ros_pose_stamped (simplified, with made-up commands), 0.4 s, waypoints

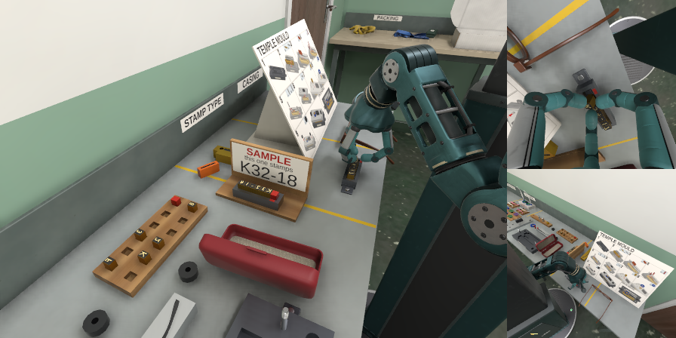R -58 -266 30, 3 -2 -100, 62 79 0, 17, tips 0 -17 136, 14 8 136, -15 8 137. Base. Camera 497 -52 395, -57 -57 -59, -71 71 0
pose: {position: {x: -0.0579, y: -0.2659, z: 0.0297}, orientation: {x: 0.326, y: 0.945, z: -0.005, w: 0.018}}
gripper: {position: 0.0166}
thumb: {thumb_x: 0.0000, thumb_y: -0.0169, thumb_z: 0.1365}
index: {index_x: 0.0139, index_y: 0.0080, index_z: 0.1359}
middle: {middle_x: -0.0145, middle_y: 0.0084, middle_z: 0.1367}
base: {forward: 0.0000, left: 0.0000, turn_left: 0.000}

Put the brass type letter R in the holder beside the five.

pose: {position: {x: -0.0657, y: -0.2821, z: 0.0321}, orientation: {x: 0.351, y: 0.936, z: 0.000, w: 0.004}}
gripper: {position: 0.0218}
thumb: {thumb_x: 0.0000, thumb_y: -0.0198, thumb_z: 0.1363}
index: {index_x: 0.0168, index_y: 0.0100, index_z: 0.1359}
middle: {middle_x: -0.0166, middle_y: 0.0094, middle_z: 0.1365}
base: {forward: -0.0001, left: 0.0000, turn_left: 0.000}
